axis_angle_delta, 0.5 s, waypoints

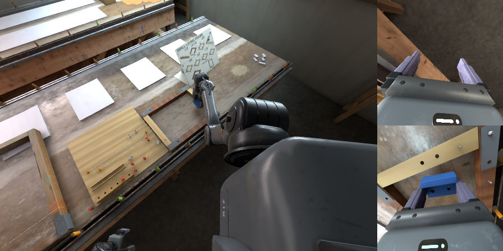R 174 -711 863, 1 1 -100, -59 81 0, 71. L 463 128 783, 0 0 -100, 0 100 0, 94. Base. Head -83 60. Camera 168 -66 1654, 6 -49 -87, -99 -12 0

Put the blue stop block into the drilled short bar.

right position: -4.2 -5.1 0.1; rotation: -0.02 0.04 1.00 10.6; gripper: 6.0
left position: 0.0 0.0 0.0; rotation: 0.93 0.37 -0.07 0.1
base: 0.0 0.0 0.0
